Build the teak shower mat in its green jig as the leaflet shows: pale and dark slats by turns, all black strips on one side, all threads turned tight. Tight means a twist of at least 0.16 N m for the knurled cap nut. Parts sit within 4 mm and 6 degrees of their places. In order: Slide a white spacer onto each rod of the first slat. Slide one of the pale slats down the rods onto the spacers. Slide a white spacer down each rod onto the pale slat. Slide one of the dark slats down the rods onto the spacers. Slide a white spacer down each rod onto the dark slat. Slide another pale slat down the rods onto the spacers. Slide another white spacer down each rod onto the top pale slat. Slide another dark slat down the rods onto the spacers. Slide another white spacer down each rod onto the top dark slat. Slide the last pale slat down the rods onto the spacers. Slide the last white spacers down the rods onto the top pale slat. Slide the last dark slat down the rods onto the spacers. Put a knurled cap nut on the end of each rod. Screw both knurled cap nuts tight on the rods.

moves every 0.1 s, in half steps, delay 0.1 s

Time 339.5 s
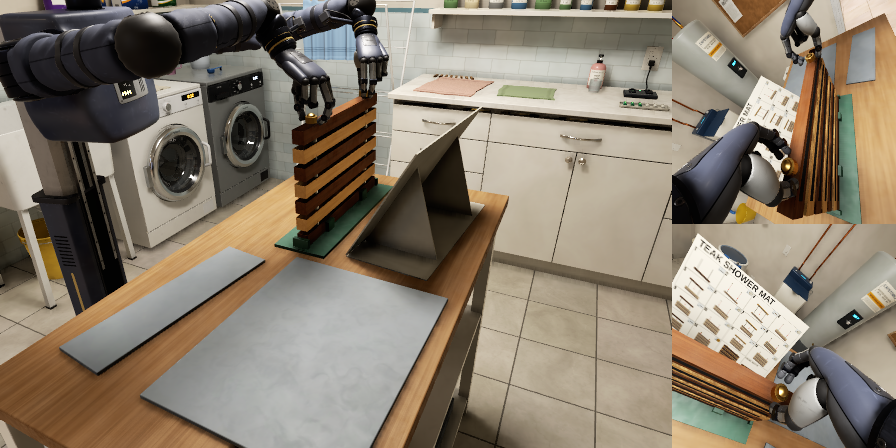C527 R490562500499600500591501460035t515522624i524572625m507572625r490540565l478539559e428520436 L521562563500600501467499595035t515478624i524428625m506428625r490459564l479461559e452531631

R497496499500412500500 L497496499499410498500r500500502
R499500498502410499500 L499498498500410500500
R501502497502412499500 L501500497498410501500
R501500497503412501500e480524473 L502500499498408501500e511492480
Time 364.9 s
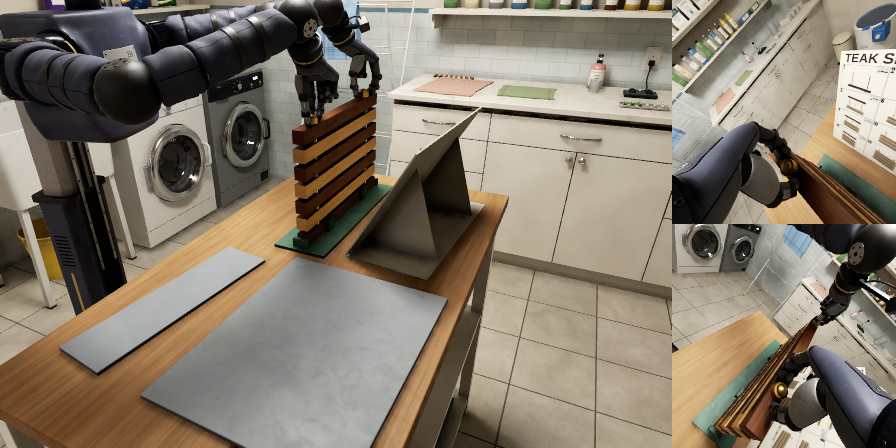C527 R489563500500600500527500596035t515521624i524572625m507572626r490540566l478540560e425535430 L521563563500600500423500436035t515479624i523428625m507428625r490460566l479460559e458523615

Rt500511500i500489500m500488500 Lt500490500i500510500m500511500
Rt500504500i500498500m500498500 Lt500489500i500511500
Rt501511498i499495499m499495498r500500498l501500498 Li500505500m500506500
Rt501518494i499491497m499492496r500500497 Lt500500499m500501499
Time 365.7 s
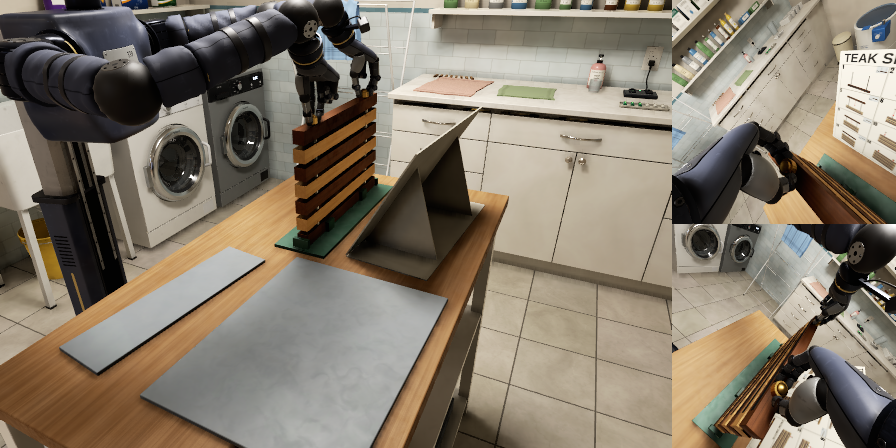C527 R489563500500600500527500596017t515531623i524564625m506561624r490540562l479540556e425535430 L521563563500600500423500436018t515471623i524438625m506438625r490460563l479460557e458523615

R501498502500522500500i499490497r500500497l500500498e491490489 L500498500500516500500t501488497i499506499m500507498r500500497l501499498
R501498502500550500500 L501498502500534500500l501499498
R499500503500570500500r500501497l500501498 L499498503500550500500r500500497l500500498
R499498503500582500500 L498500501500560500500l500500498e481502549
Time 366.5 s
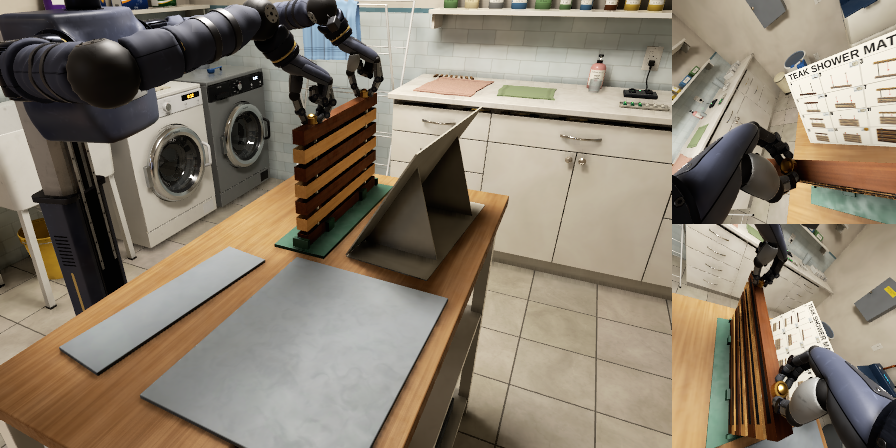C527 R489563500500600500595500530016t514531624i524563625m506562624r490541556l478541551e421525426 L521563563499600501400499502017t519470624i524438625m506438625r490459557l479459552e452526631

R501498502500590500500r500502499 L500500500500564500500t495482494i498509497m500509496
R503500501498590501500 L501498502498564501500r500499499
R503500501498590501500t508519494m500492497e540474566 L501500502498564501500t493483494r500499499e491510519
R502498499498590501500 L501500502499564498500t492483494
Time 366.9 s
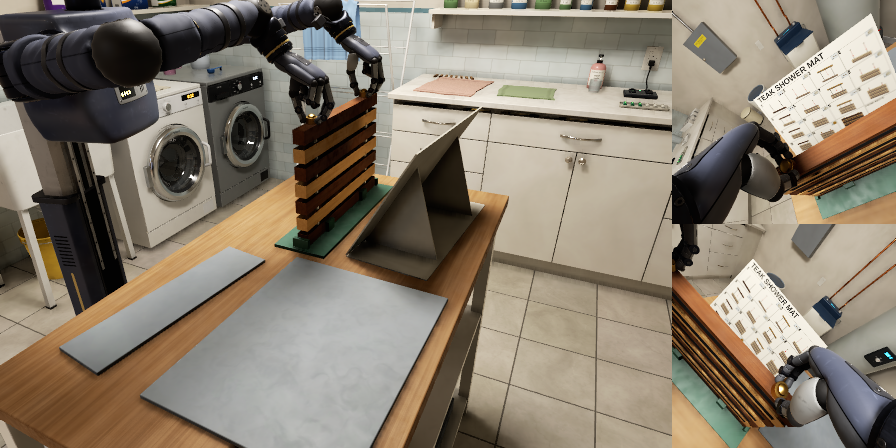C527 R489563500500600501593501464015t508532623i524562624m506563624r490543556l478542551e429520436 L521563563499600500413499549015t522469624i523438625m505440625r490458556l478458551e449529635

R502498499498582501500t513519494e533476569 L499500503500558500500
R503498501498570501500t515519494e522462564 L499500503500550500500t488484494r500499499
R502498499498546501500t517519494i497492498e511466543 L499500503500532500500
Lt485485494i499510496
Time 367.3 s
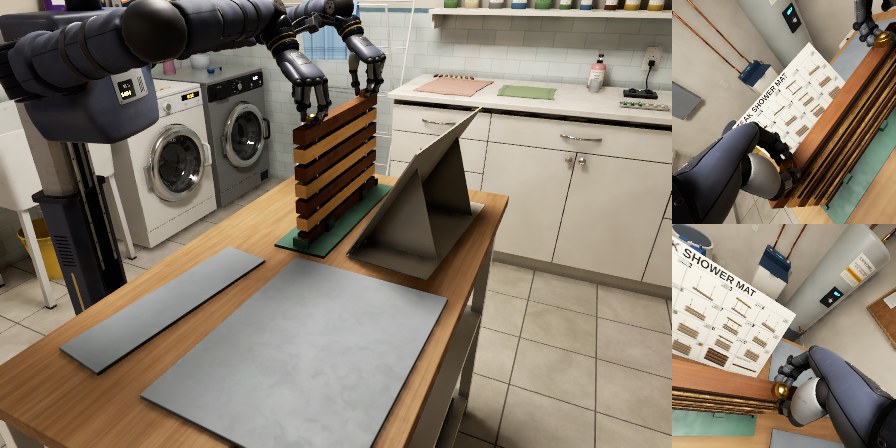C527 R490563500500600501565500424016t511531623i525561624m506563625r490543556l478542551e433514448 L521563563501600500435500576014t524467623i523438625m505439625r490457556l478458551e450531635

L499500503501504502500
hold
hold
Rt510517494i498492497m499495498 L499500503t488488496i499508498m501507497
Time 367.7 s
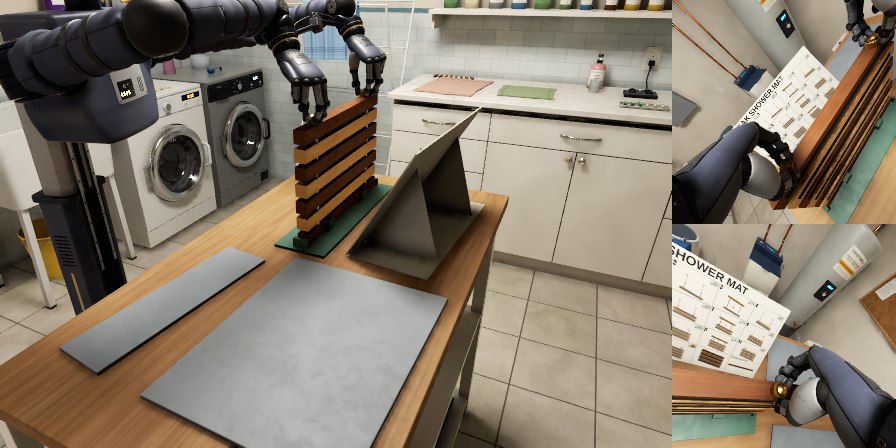C527 R489563500500600500564500423016t513531624i524563625m506561624r490543556l478542551e433513449 L521563563501600500436500577014t523467623i524438625m505439625r490457556l478458551e450531635

Rt504507498i499497499m500498499 Lt494495499i500503499m501503499
Rt500499500i500501500m500501500 Lt500501500i500499500m500499500
Rt500498500i500502500m500502500 Lt500502500i500498500m500498500
R501500502t501497500i500503500m500503500 Lt499503500i499497500m500497500
Rt501497500i500504500m500504500 Lt499504500i499497500m500496500
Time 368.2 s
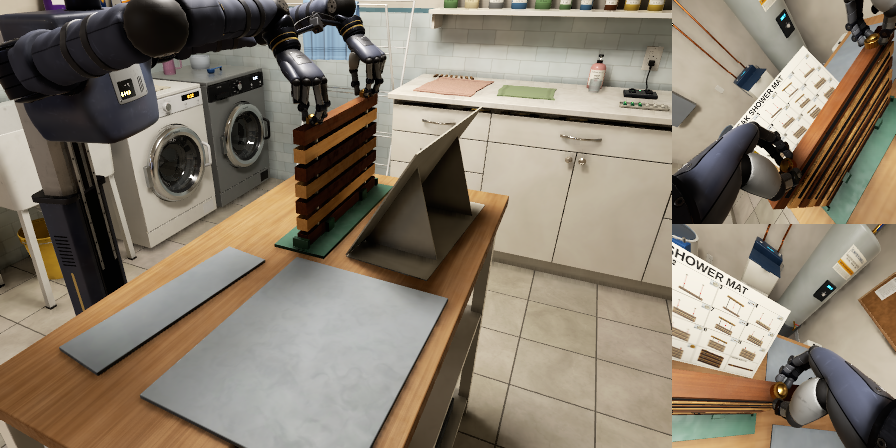C527 R489563500500600500564500423021t512528624i524564625m506563624r490543556l478542551e433513449 L521563563500600500436500577018t524469623i524436625m504437625r490457556l478458551e450531635

Rt502494500i500507500m500507500r500498504l500499503 Lt495508501i500493500m500491500r500502504l500501502
Rt502494500m500507501 Lt492509501i500494500m501493500r500501504l500502505
Rt501497500r500498507l501498506 Lt493505501r500502507l500501504
Lm501499500
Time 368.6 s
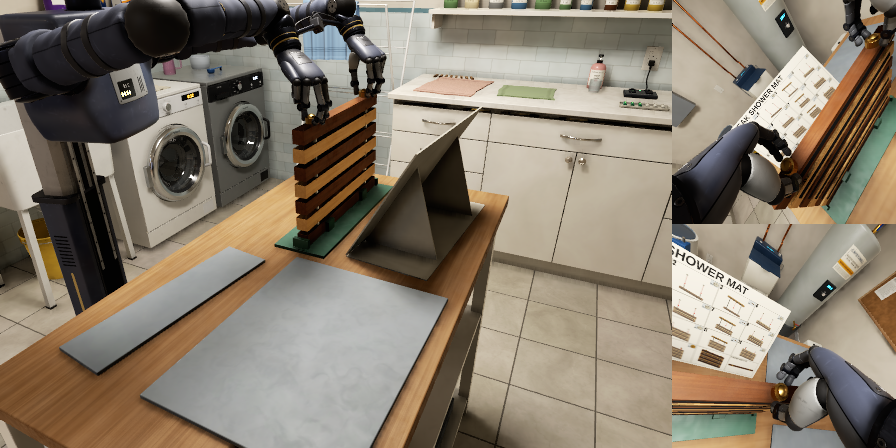C527 R489563500500600500563500423034t514522624i524571625m506570625r490541559l478540554e434513449 L521563563500600500437500577034t518478624i524429625m505429625r490458559l478460555e450531635

Rr500500504l500500503 L500500500500498500500t498500500r500501505l500500502
R500498500500480500500r500500502l500500502 L500498500500480500500r500500502
R500494500500454500500r500500502 L500494500500456500500m501500500r500500502
R497494499500436500500r500500502 L497494499500436500500l501500502
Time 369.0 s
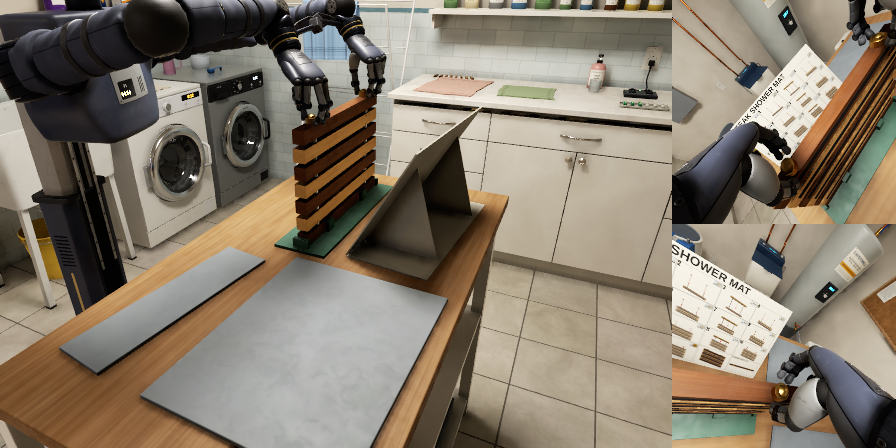C527 R490563500499600500572500430035t515522624i524572625m506571625r490540564l478539558e432514445 L521563563500600500428500570035t516478624i524428625m506429625r490460565l478460557e449530636

R497498497500426500500l501500501e469506441 L497496497500424500500
R498502496500428500500 L499500498500426500500
R502504499502436499500 L502502499500436500500l500501501e511480478
R501504502502460499500 L502504499500460500500
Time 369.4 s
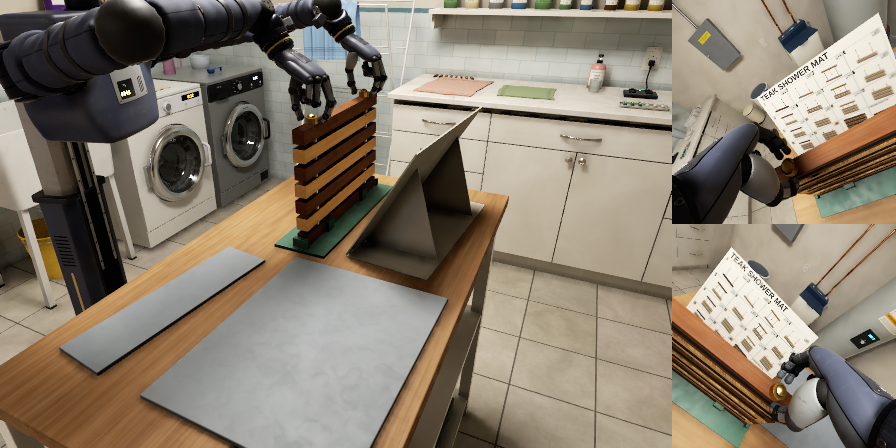C527 R489562500500600499597500476035t515522624i524572625m506571625r490541566l479539559e426516433 L520562563500600500403500523035t515478624i524428625m507429625r490460566l479460559e450526633

R500502500
R500500500500498500500
L499500503500500500500
hold
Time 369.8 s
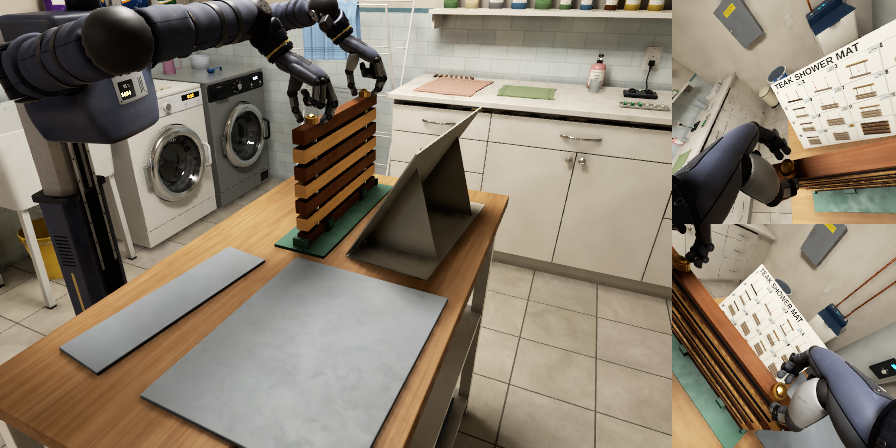C527 R489563500500600499599500489035t515522624i524572625m506571625r490541566l479539559e425517432 L521563563500600500401500511035t515478624i524428625m507429625r490460566l478461559e451525632

hold
hold
L499500498
R498498501
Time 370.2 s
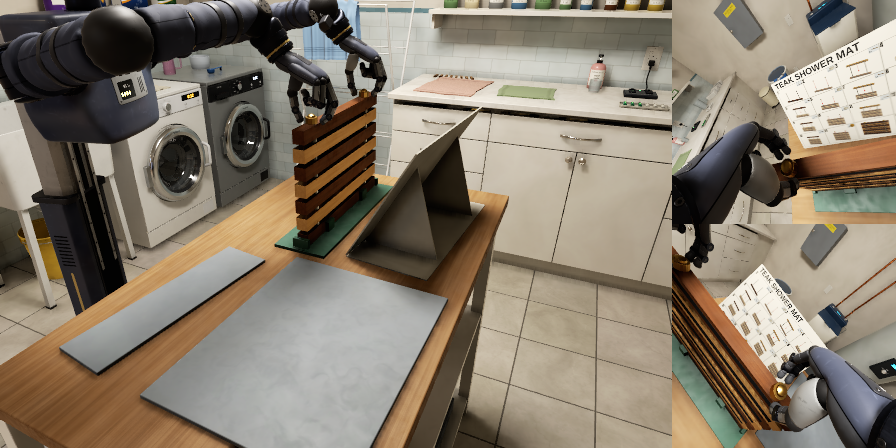C527 R490563500500600500599500488035t515522624i524572625m506571625r490541566l479539559e425517432 L521563563500600500401500511035t515478624i524428625m507429625r490460566l478461559e451525632

L499500498
hold
hold
hold
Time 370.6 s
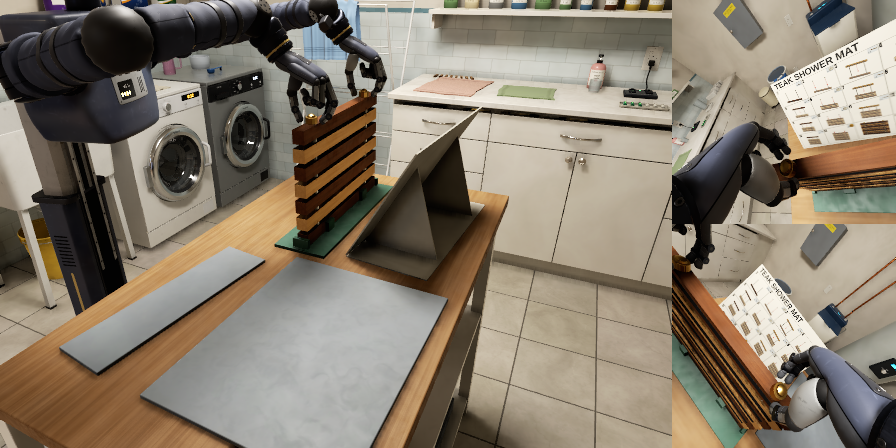C527 R489563500500600500599500488035t515522624i524572625m506571625r490541566l479539559e425517432 L521563562500600500401500511035t515478624i524428625m507429625r490460566l478461559e451525632

Rt500506500i500494500m500494500 Lt500493500i500506500m500506500
Rt500511500i500489500m500489500 Lt500489500i500511500m500511500
Rt501506500i500494500m500495500 Lt500497500i500503500m500502500
Rt501506499i500498499m500498499r500500499l500500499 Lt500493498i500502499m500502499r500500499l500500499
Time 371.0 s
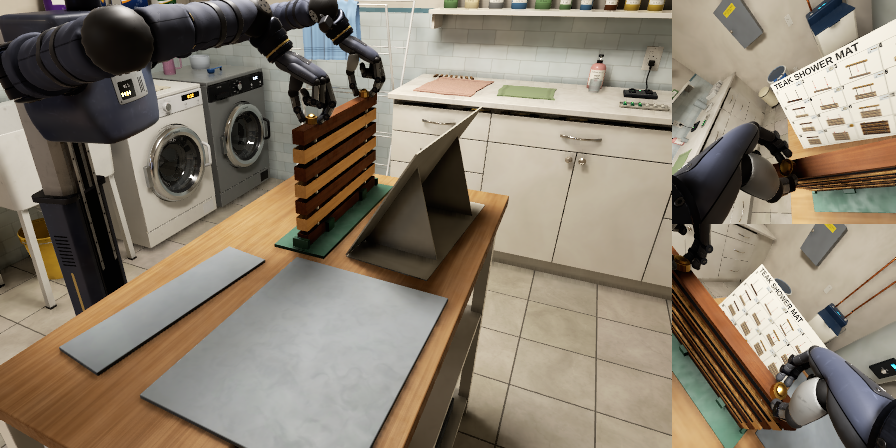C527 R489563500500600500599500488020t514528624i524564625m506563625r490541566l479539559e425517432 L521563563500600500401500511021t516472625i524436625m507435626r490460566l478461559e451525632

Rt502512496i499496498m500497497r500500497l500500497 Lt501486495i499503498m499505497r500500497l501500497
Rt502518494i499493498m500493497 Lt501481494i499507498m499509497
R500500500500506500500i499492498r500500497l501500497 L500498500500506500500t501488497i499504499m499506498r500500497l501499497
R501498502500522500500t502517495i499490497m500492497r500500497 L499498503500522500500t501488497i499505499m500507498r500500497l501499498
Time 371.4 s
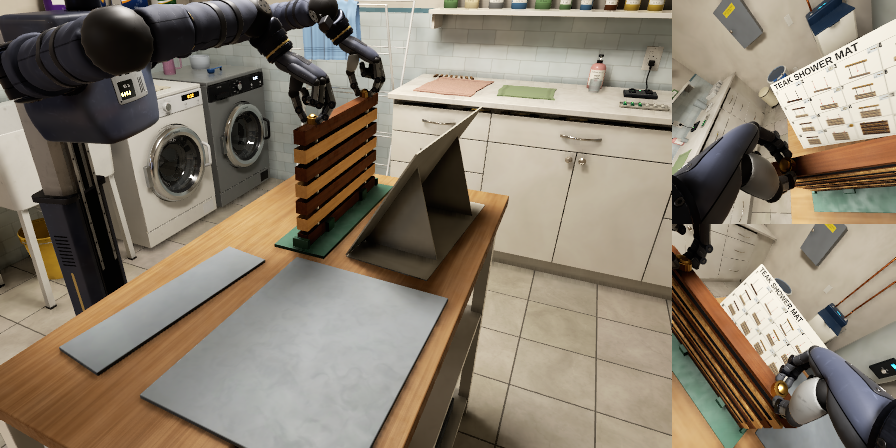C527 R489563499500600500599500486017t514532623i524565625m506563624r490540563l479539556e425517432 L521563562500600500401500513018t516468623i523436624m506435625r490460563l479461556e451525632

R501498502500538500500i498489497m499491497l500500498e516484528 L499498503500538500500i499506499m500508498l500499498
R501500502500548500500t504519494m499490497r499500497l500500498 L501500502500548500500t500487496m500509497r500500497l500500498
R498500501500554500500t506521493i498490497l500500498 L500500500500554500500t498487496i500507498l500500498
R499500498500556500500t509521493m500489496r500501497l500501498 L500500500500554500500t496484495i499508498m500508497r500499497l500499498
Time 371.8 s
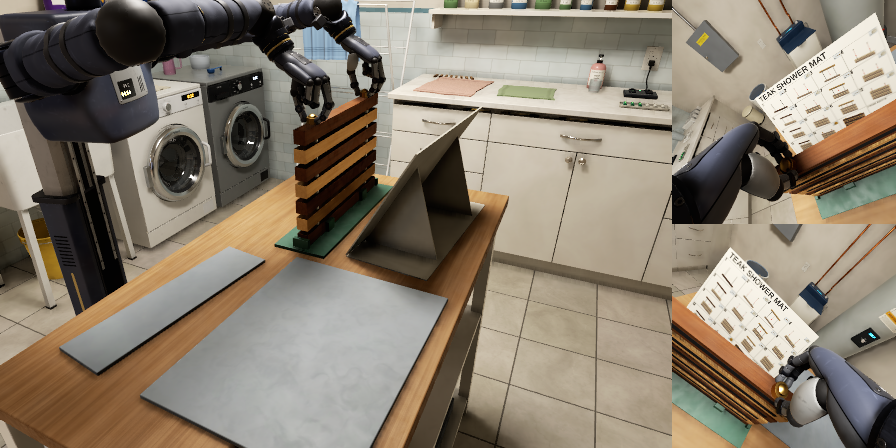C527 R489563500500600500589500454016t509532623i524562625m506564625r490540559l479539554e429515439 L520563563500600501411499546016t520468624i523437625m506437625r490460559l479460554e449528635

R499500498498554501500t511521493l500501498 L500500500500552500500t495482494i499509498m500508497l500499498
R499500498498548501500e517488543 L500500500500548500500t494480493i499510497m500509496
R499500498500536500500t513521493r500501498l500501499e509480533 L500500500500536500500t492481493r499499499l500499499
R498498496500518500500 L497498499500518500500t490481493m501508497r499499499
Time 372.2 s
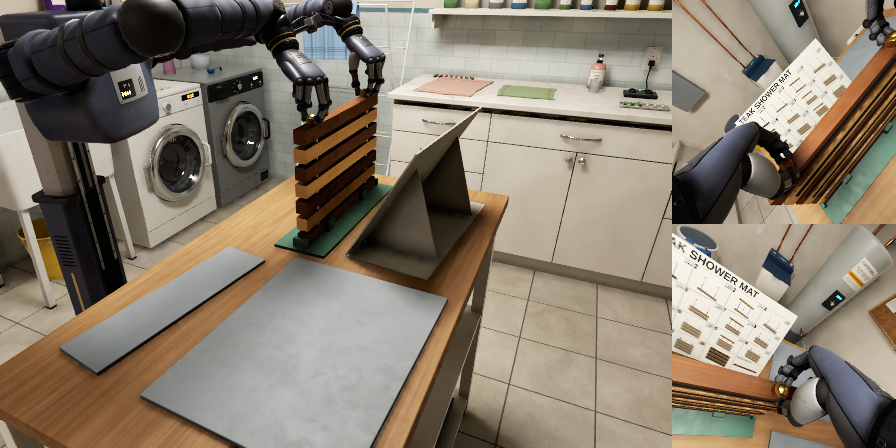C527 R490563500500600500568500426015t509532623i525561624m507564625r490541557l479541552e433512448 L521563563500600500432500573014t524466624i524436625m505438624r490459557l479459552e450531635

L499498498500506500500t488482493
Rt514521493m499488495r499501499l500501499
R497500497 Lt486482493r500499499
R496500495t509513497i498495499m499492497r500501500 L498500496500502500500t494490497i499506498m501505498
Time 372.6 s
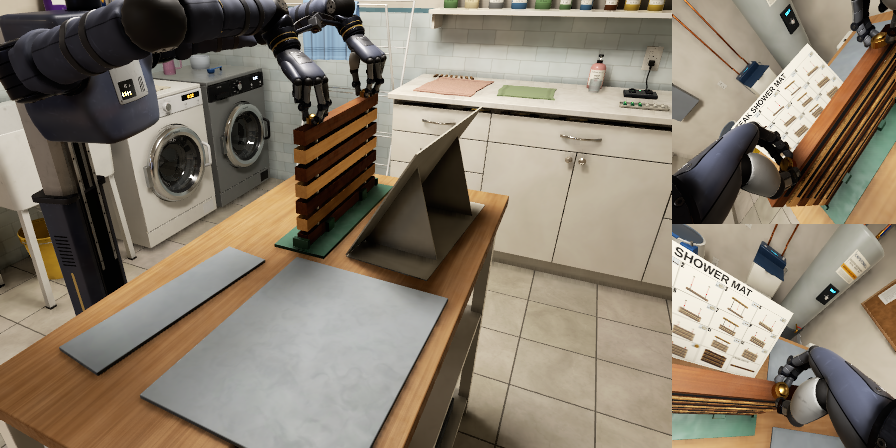C527 R490563500500600500566500425015t510532623i525561624m506564625r490543556l478542551e433512448 L521563563500600500433500574014t523466624i524437625m505438625r490458556l478458551e450531635

Rt501502500i500499500m500499500r501500500l500499501 Lt499498500i500501500m500501500r500501500
Rt499499500i500501500m501501500 Lt500501500i500498500m500499500r500501500
R498500494t499498500i500503500m501503500r500499500 L499500498t499502500i500497500m500497500
Rt500497500i500503500m500504500 L499500498t499503500i500496500m500496500
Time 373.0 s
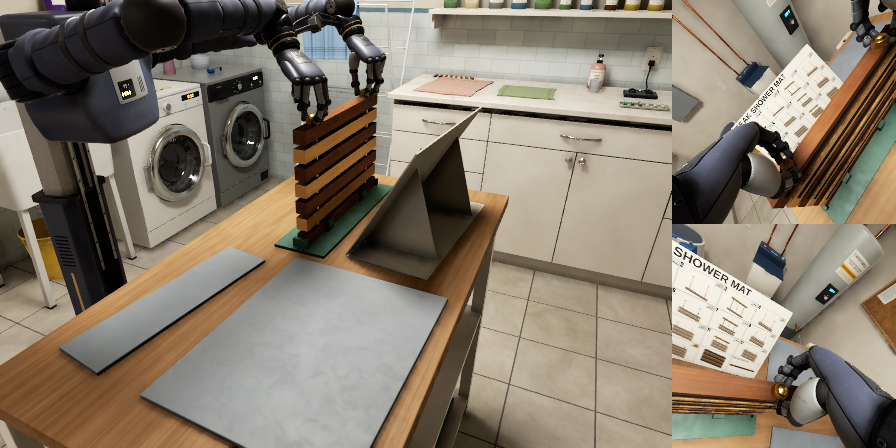C527 R489563500500600500566500425020t510529624i525564625m507565625r491542556l478541551e433512448 L521563562500600500434500575018t525469624i524435625m505437625r490459556l478458551e450531635

R500500500t500494500i500506500m500506500r500499502l501500501 L500500500t497507500i500494500m500493500r500500502l500501501
Rt503493500i499506500m500505500l501499504 Lt494509500m500493500r500501504l500500503
Rt505494500i499505500m500504500r500499506l501499503 Lt491509500i500496500m501495500l500502505
Rt504497500l501498503 Lt493505500r500501506l500501503
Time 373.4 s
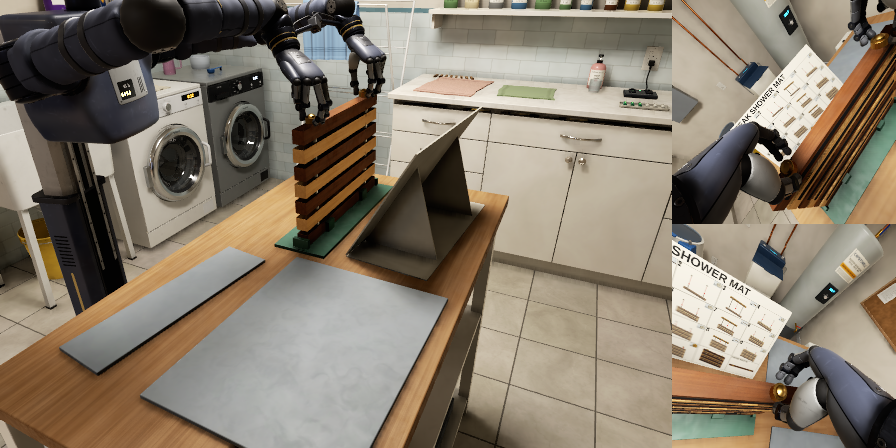C527 R489563500500600500566500425033t512522624i524570625m507571625r491541559l479540554e433512448 L521563562500600500434500575034t519478624i524429625m505429625r490459560l478459554e450531635

Rt502500500i499502500r499499503l501498503 Lt496501500i499499500l501502504
R500498500500492500500r499500502 Lt499499500r500500504
R500496500500470500500t501501501r500500502l500500502 Ll501501503
R500496500500446500500r500500502 Lr500500502
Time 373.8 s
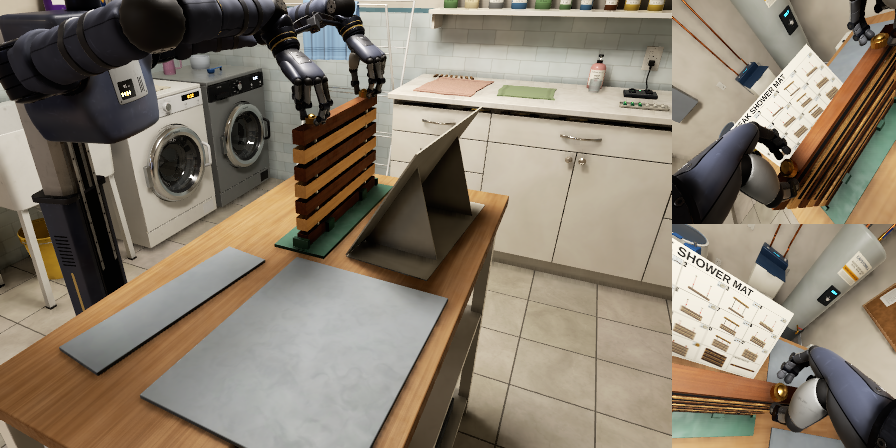C527 R489562500500600500573500432035t514522624i524572625m507572625r490540563l479538557e432512446 L521563563500600500434500575035t515479624i523428625m506428625r490460565l479461558e450531635

R500498500500432500500r500500502l500500501e470502443
R499500498500428500500r500500502l500500501
R499502498500434500500l500500501
R498504501502450499500
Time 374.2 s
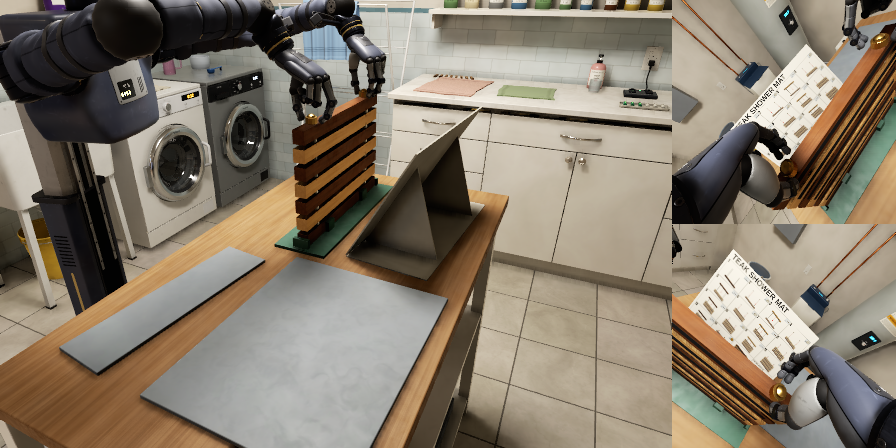C527 R489562500500600499597500477035t515522625i523572625m507572625r490540566l479538559e426514435 L521563562500600500434500575035t515478624i523428625m506428625r490460566l479461559e450531635

R499502503502476499500
R501500502500494500500
hold
hold
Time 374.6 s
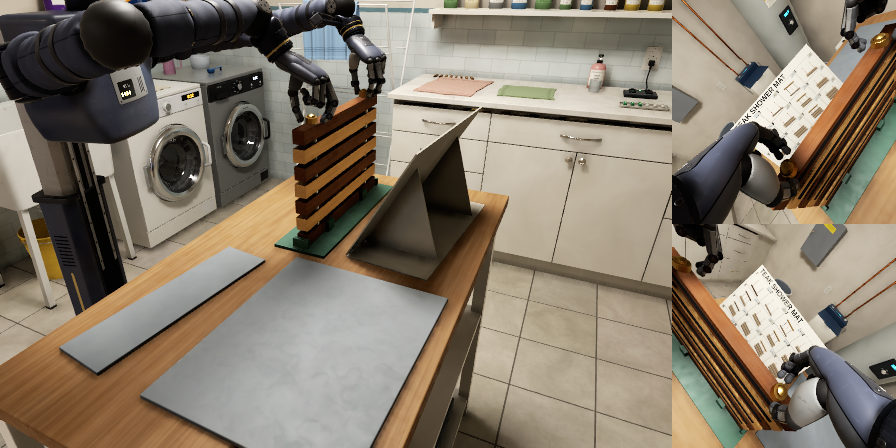C527 R489563500500600499599500488035t515522625i523572625m507572625r490540566l479539559e424515432 L521563563500600500434500575035t515478624i523428625m506428625r490460566l479461559e450531635

hold
Rt500504500i500499501m499497500
Rt500506500i500491501m499489500
Rt500506500i500489500m500489500
Rt500506500i500493500m500495500
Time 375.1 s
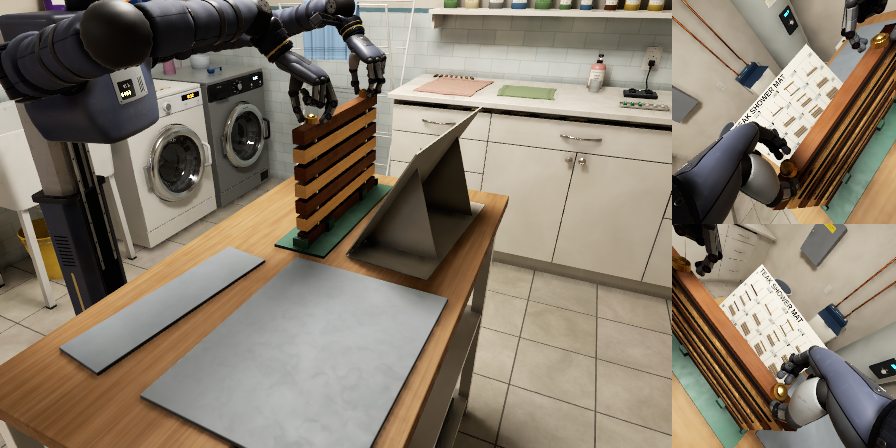C527 R489563500500600500599500488025t515526625i524567626m506565626r490540566l479539559e424515432 L521563562500600500434500575035t515478624i523428625m506428625r490460566l479461559e450531635

Rt500503499i500498499m500500499
Rt501510497i500497498m500498498r500500499l500501499
Rt502516495i499493497m500494497r500500497l501501498
Rt502521493i498490497m500491496l501501497
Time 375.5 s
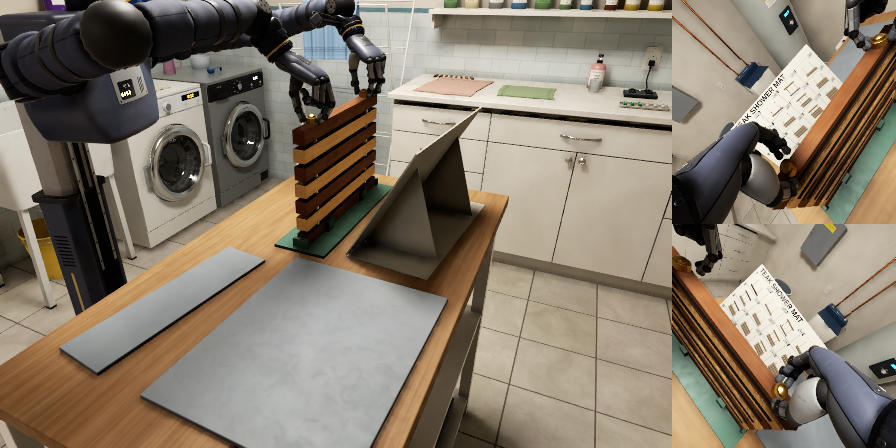C527 R489563500500600500599500488018t515529624i524563625m506563624r490540565l479539558e424515432 L521563562500600500434500575035t515478624i523428625m506428625r490460566l479461559e450531635

Rr500500497
R500498500500514500500t503520494i498489497m499491497r500500497l500500498
R500498500500530500500t503520493r500500497l500500498
R500498500500544500500t504522493i499488496m499490496r500500497l500500498e517484532
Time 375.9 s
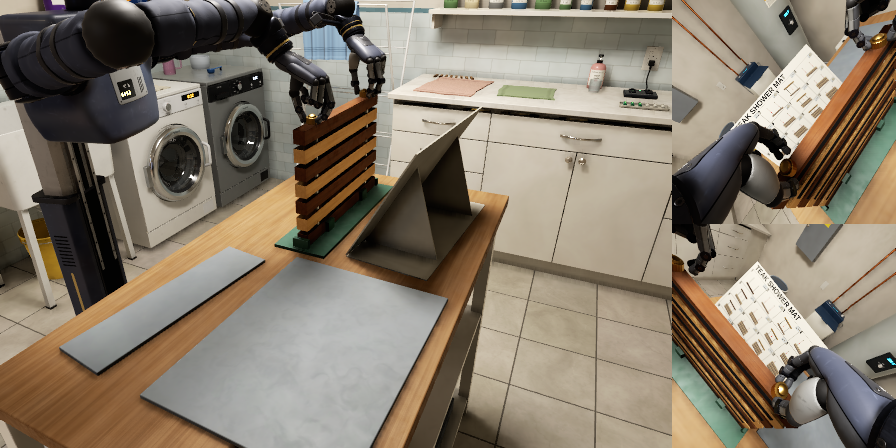C527 R489563500500600500597500477017t513530624i523562625m506562625r490540561l479540555e426515434 L521563562500600500434500575035t515478624i523428625m506428625r490460566l479461559e450531635

R500500500500552500500r500500497l500501498
R500500500500554500500t507522493i498490497l500501498
R499498498500556500500t509522492m500488495r500501498l500501498
R499500498498552501500
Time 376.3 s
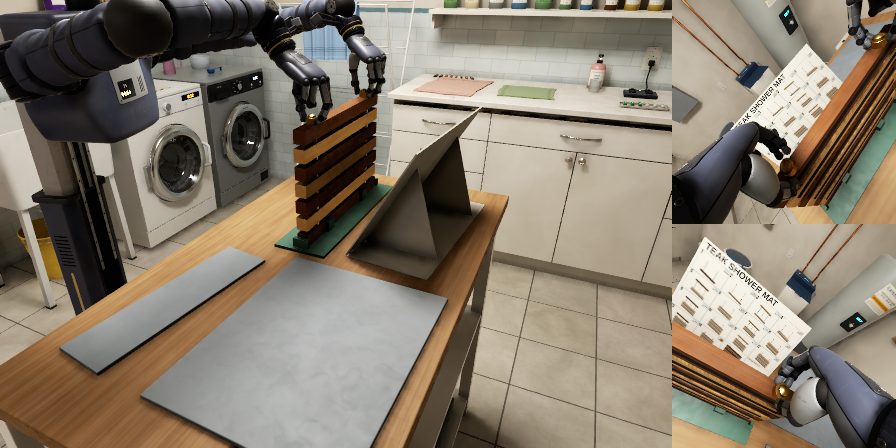C527 R490563500500600501581500441016t510530624i524559625m506563625r490540558l478541552e431513443 L521563563500600500434500575035t515478624i523428625m506428625r490460566l479461559e450531635

R498500494498544501500t511522492i498494497r500501499l500501499e515492537
R498498494500528500500
Rt513522493i499495498m498486494r499501499l500501499
hold
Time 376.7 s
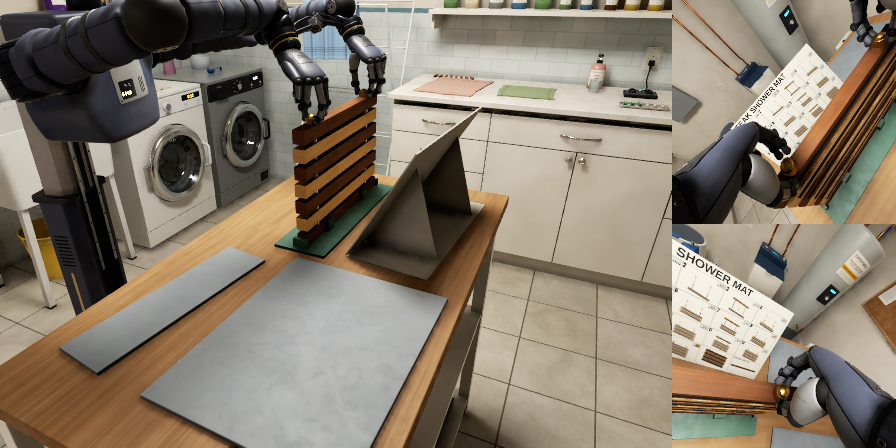C527 R490563501500600500566500425015t509531623i524559624m506564625r490541557l478542551e433512449 L521563563500600500434500575035t515478624i523428625m506428625r490460566l479461559e450531635

hold
Rt512519494m500488495r500501499 Lt500502500i500497500m500497500
Rt505509498i499497499m500495498r500501500 Lt500504500i500496500m500495500
Rt500499500i499500500m500501500r500500501
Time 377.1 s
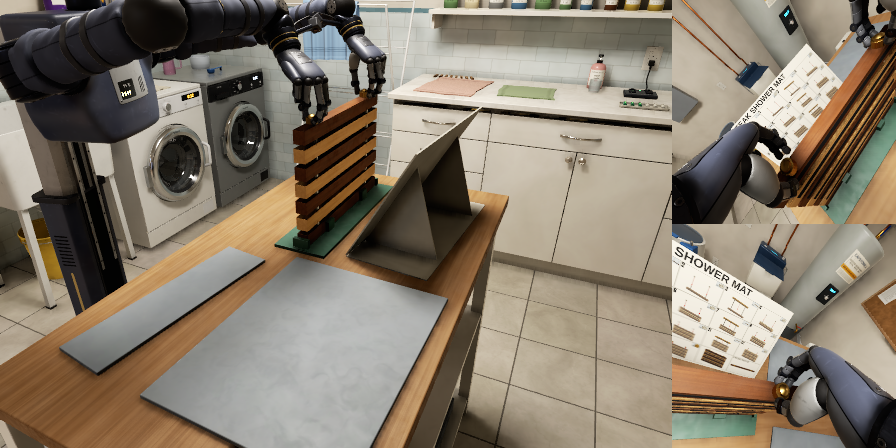C527 R490563500500600500566500425015t510531623i525559624m505563625r490542556l478542551e433512449 L521563563500600500434500575039t515480624i523426625m506426625r490460566l479461559e450531635

Rt500498500i500502500m500502500r500499500
Rt500498500i500503500m500503500
Rt501497500i500504500m500504500
R498500501t502492500i500511500m500509500r500499502l501498502
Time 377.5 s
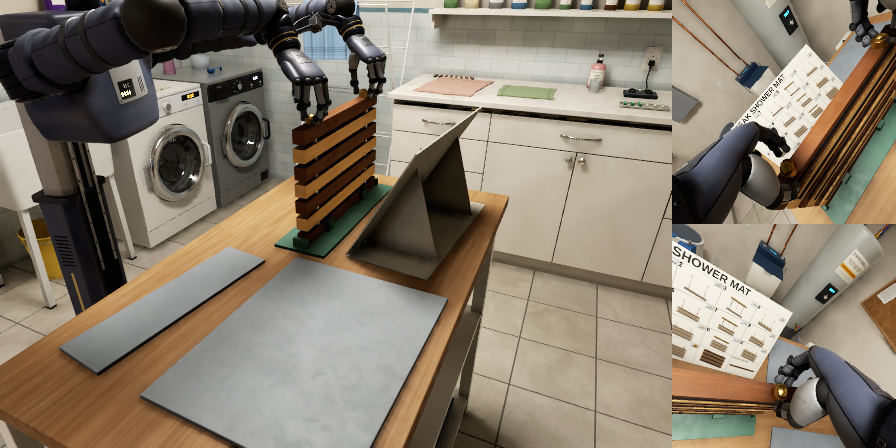C527 R489563500500600500566500425023t510527624i525563624m505566625r490542556l478542551e433512449 L521563562500600500434500575043t515482624i523424625m506423625r490460566l479461559e450531635

Rt505488500i499513501m501510500r500499506l500499502
Rt504492500r500500505l501498505
Rr500500503l500499503
Rt501500500r500500502l501498503
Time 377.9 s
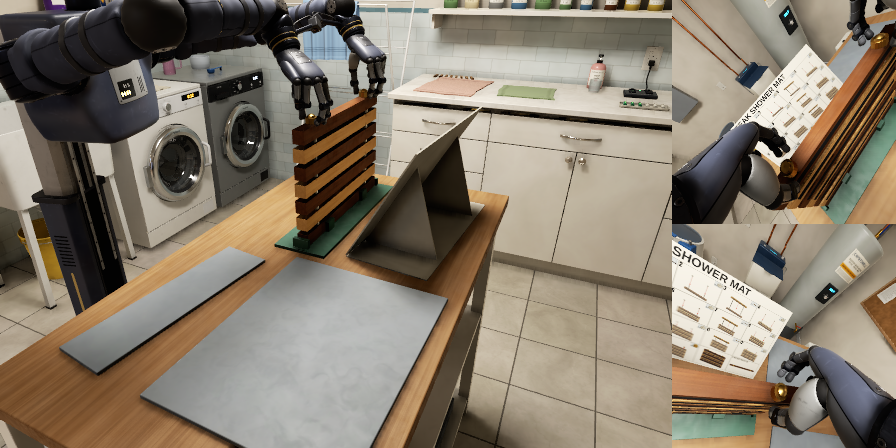C527 R489563500500600500566500425044t514517624i524575625m506576625r490541562l478540555e433512449 L521563562500600500434500575043t515482624i523424625m506423625r490460566l479461559e450531635

R500488500i500501500r500500502l501499503 L498490501
R500472500r500500502e493474505 L498478501
R494454500500496500500r500500502l500500502e484452504 L498464501
R484440502500492500500r500500502e481456497 L495450504
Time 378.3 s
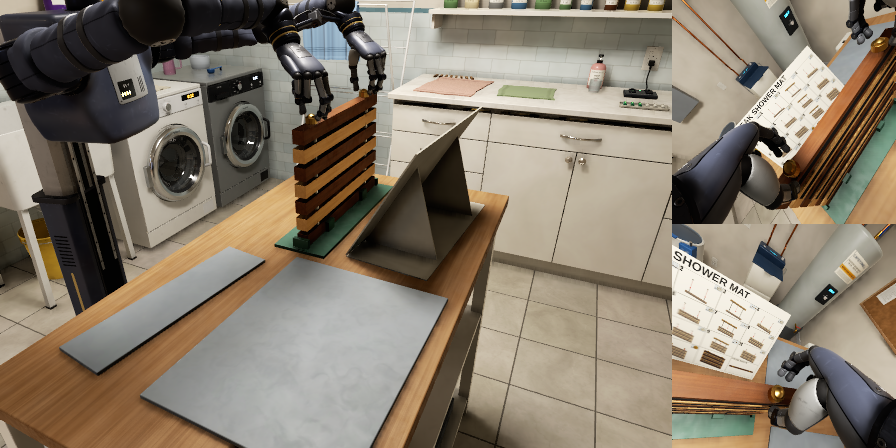C527 R489557500500600500567500426044t514517624i524576625m506576625r490541564l479539558e431506449 L521558563500600500434500575043t515482624i523424625m506423625r490460566l479461559e450529635

R466448506500482500500l500500501e477468481 L481448517500498500500
R447466507500470500500r500500501l500500501 L465454530500494500500
R435480509500464500500 L453468543500492500500e462488550
R431486511500464500500 L444480553500492500500e454492558
